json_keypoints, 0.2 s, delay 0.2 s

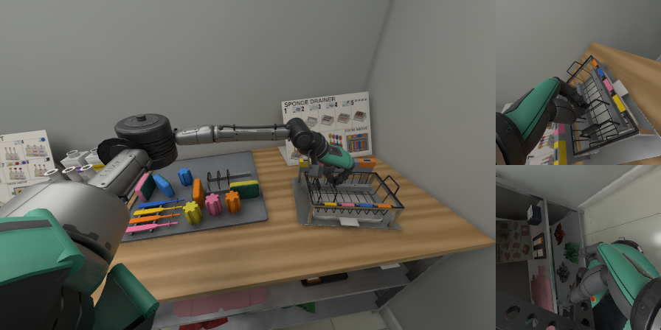R 73 -222 583, 55 83 -9, 57 -45 -69, 96, tips 15 -12 123, 21 106 124, 4 106 125, -13 107 122, -28 104 102. L 601 51 928, 27 0 -96, -45 89 -12, 0, tips 15 -41 124, 24 -53 126, 7 -55 125, -10 -43 56, -22 -41 51. Base. Head 32 28. Camera 147 48 1283, 67 47 -58, 52 -85 -8
{"right": {"points": [6.9, -322.2, 593.1, 39.6, -196.4, 622.8, 105.6, -248.2, 542.7], "thumb": [15.0, -12.1, 123.0], "index": [21.1, 105.7, 124.2], "middle": [4.0, 106.4, 125.3], "ring": [-12.5, 106.7, 121.6], "little": [-28.2, 104.4, 102.2]}, "left": {"points": [568.8, 50.9, 1044.0, 596.5, 60.0, 927.1, 605.5, 42.3, 929.6], "thumb": [14.8, -40.7, 124.1], "index": [24.1, -53.2, 125.7], "middle": [6.9, -54.6, 124.9], "ring": [-10.2, -42.7, 55.7], "little": [-21.6, -41.4, 51.0]}, "base": [0.0, 0.0, 0.000], "head": [0.560, 0.488]}

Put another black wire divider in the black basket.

{"right": {"points": [6.9, -322.1, 593.1, 39.6, -196.4, 622.8, 105.6, -248.1, 542.8], "thumb": [14.9, -12.0, 123.1], "index": [21.1, 105.6, 124.3], "middle": [3.9, 106.3, 125.3], "ring": [-12.6, 106.7, 121.6], "little": [-28.2, 104.3, 102.2]}, "left": {"points": [568.9, 51.0, 1031.8, 596.7, 60.1, 915.0, 605.7, 42.4, 917.5], "thumb": [22.6, -82.7, 98.1], "index": [17.4, -30.7, 113.7], "middle": [4.2, -33.5, 111.9], "ring": [-10.5, -42.3, 56.0], "little": [-21.2, -41.4, 51.1]}, "base": [0.0, 0.1, 0.000], "head": [0.557, 0.488]}
